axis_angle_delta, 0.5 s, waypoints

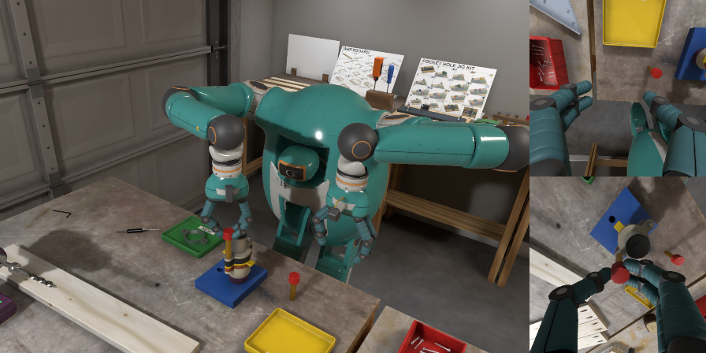R 495 25 186, 0 0 -100, -71 71 0, 13, tips 0 -15 143, 12 15 145, -12 16 145. L 412 261 202, 0 0 -100, -1 -100 0, 68, tips 0 44 145, 12 -42 146, -12 -42 146. Base. Camera 1100 511 721, -75 -48 -45, -56 83 4

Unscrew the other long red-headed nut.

right position: 0.1 0.3 0.2; rotation: 0.00 -0.01 1.00 67.8; gripper: 0.0; thumb: 0.0 3.6 -2.5; index: 0.0 -2.9 -1.6; middle: 0.0 -3.0 -1.6
left position: -0.1 0.0 0.1; rotation: 0.47 0.88 0.11 0.1; gripper: 6.9; thumb: 0.0 0.0 0.0; index: 0.0 0.0 0.0; middle: 0.0 0.0 0.0
base: 0.0 0.0 0.0
